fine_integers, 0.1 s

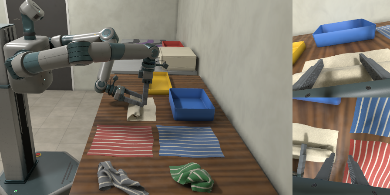R 712 -287 128, -9 0 -100, -1 -100 0, 40. L 700 -72 38, 94 -1 -34, -1 -100 0, 110. Base. Camera 689 -1604 676, 2 93 -37, 100 -1 2
71157,-28708,12831,31352,-193,-1383,3981,70034,-7159,3838,25648,-118,18059,11023,0,0,0

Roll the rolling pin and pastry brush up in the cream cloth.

71185,-28711,12791,31353,-192,-1391,3981,70613,-7076,3231,25692,-130,17964,11024,-13,4,1
